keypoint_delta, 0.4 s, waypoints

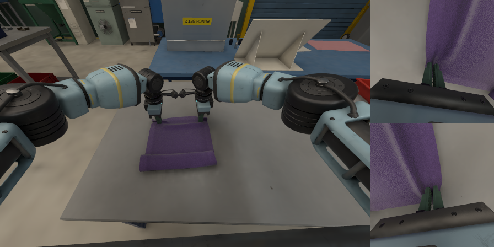R 73 457 443, 1 100 -1, -6 1 100, 7. L -124 457 430, 0 100 2, 5 2 -100, 4. Base. Head -3 48. Camera 473, 0 74 67, 100 0 0

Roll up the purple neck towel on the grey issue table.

R502476490500500503501501494 L500475490499501504500501495 B500500500
